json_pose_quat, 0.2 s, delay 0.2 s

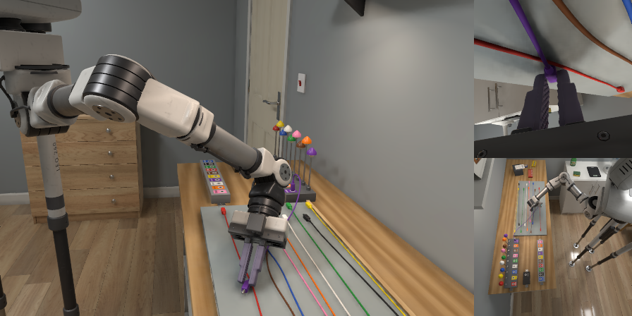R 755 -149 38, -11 -70 -71, 99 -14 0, 11. Base. Camera 837 -734 442, -18 95 -28, 98 19 3
{"arm": {"position": [0.755, -0.149, 0.038], "rotation": [0.249, 0.698, 0.605, -0.292], "gripper": 0.011}, "base": [0.000, 0.000, 0.000]}

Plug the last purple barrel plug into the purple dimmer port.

{"arm": {"position": [0.755, -0.148, 0.063], "gripper": 0.000}}
